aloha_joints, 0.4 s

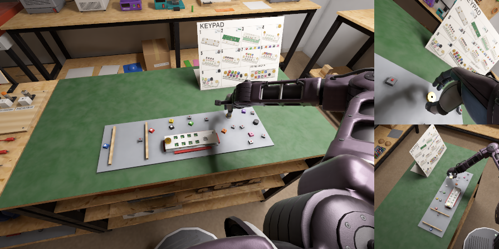R joints 97 72 -125 106 42 -52 86, 482 -379 48, -1 1 -100, 88 -48 -1, 34, tips 13 16 105, 20 62 105, 5 62 105, -9 34 55, -18 33 50. Torso joints 722. Base. Head -24 52. Camera 120 -34 557, 57 -25 -78, -40 -92 0
[1.695, 1.264, -2.177, 1.852, 0.735, -0.915, 1.504, 0.42, 0.013, 0.016, 0.105, 0.020, 0.062, 0.105, 0.005, 0.062, 0.105, -0.009, 0.034, 0.055, -0.018, 0.033, 0.050, 0.722, 0.000, 0.000, 0.000, -0.412, 0.900]

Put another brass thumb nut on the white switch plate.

[1.674, 1.270, -2.176, 1.811, 0.726, -0.875, 1.497, 0.42, 0.012, 0.015, 0.105, 0.020, 0.062, 0.105, 0.005, 0.063, 0.105, -0.009, 0.034, 0.055, -0.018, 0.033, 0.050, 0.722, 0.000, 0.000, 0.000, -0.410, 0.901]
